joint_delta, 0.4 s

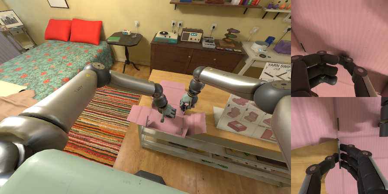R joints 88 14 -115 59 -66 10 48, 641 -142 881, 2 1 -100, 0 100 1, 0, tips 0 -9 144, 23 8 147, 0 8 146, -23 7 146. L joints 82 15 -114 84 -42 -13 62, 577 -24 839, 25 -28 -93, 10 96 -26, 0, tips 0 2 144, 23 -11 108, 0 -12 108, -23 -11 108. Torso joints 803. Base. Head 15 49. Camera 127 21 1527, 63 17 -76, 26 -97 0

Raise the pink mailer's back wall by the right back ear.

R490625546773553259609500t500512494i500491496m500496498r500495498 L486491492481510500492506t500510506i500500500m500500500r500500500 T504 B500500500
